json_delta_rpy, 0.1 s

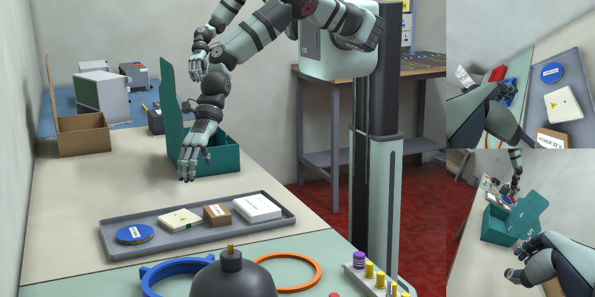R 398 -340 201, 1 32 -95, 59 77 26, 26, tips 12 20 105, 18 59 106, 4 58 106, -11 59 102. L 617 430 130, 0 1 -100, -68 -73 -1, 81, tips 13 19 99, 18 -97 99, 3 -98 101, -11 -98 97. Base. Camera 870 1570 537, -26 -92 -29, -96 29 -5

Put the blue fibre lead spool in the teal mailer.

{"right": {"position": {"x": -0.8, "y": -0.1, "z": 0.3}, "grip": 0.31}, "left": {"position": {"x": -0.8, "y": -0.2, "z": 0.5}}, "base": {"forward": 8.5, "left": 1.1, "turn_left": 0.0}}
